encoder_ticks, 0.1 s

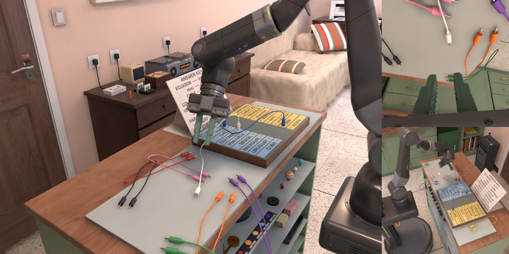R joints -12 30 86 38 68 65, 493 171 157, -11 56 -82, -94 -33 -10, 22. Torso joints 464. Base. Camera 38 799 562, 56 -71 -43, -80 -60 -4
1909,2394,3025,2479,2825,2787,22,464,0,0,2048

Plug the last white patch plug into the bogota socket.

1908,2478,3014,2560,2841,2722,22,464,0,0,2048
